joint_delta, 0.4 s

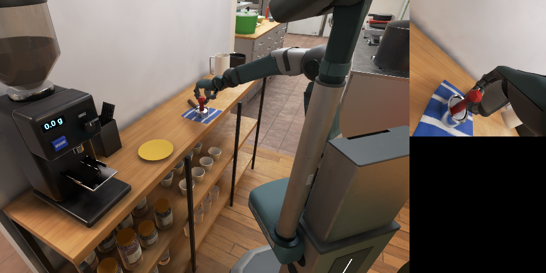R joints -23 7 111 4 -9, 596 243 65, 38 6 -92, 80 49 36, 30, tips 15 23 124, 21 68 125, 4 68 125. Torso joints 490. Camera -408 518 554, 80 -23 -56, -28 -96 0

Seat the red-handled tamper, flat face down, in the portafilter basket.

R500501499502500520t500489500i500513500m500512500
